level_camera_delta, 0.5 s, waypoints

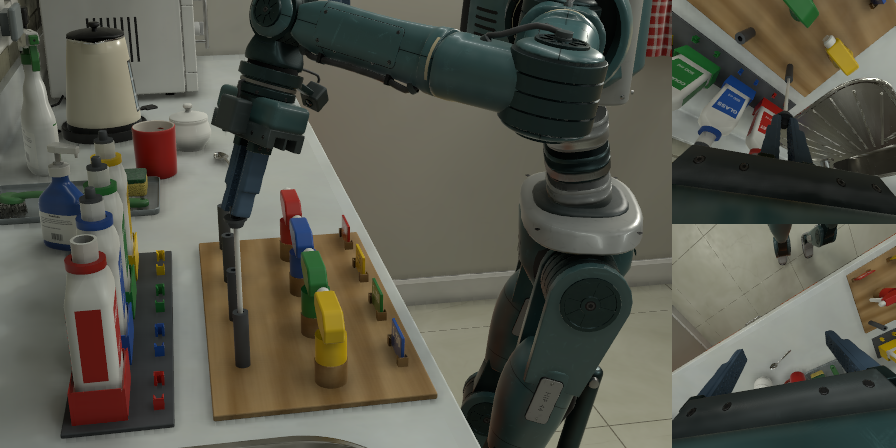R 6 251 1557, 0 100 0, -14 0 -99, 110. L -109 357 921, -27 94 -21, 61 0 -79, 11. Base. Camera 569, 0 38 92, 100 0 0

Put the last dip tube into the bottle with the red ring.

L496406498500500500497
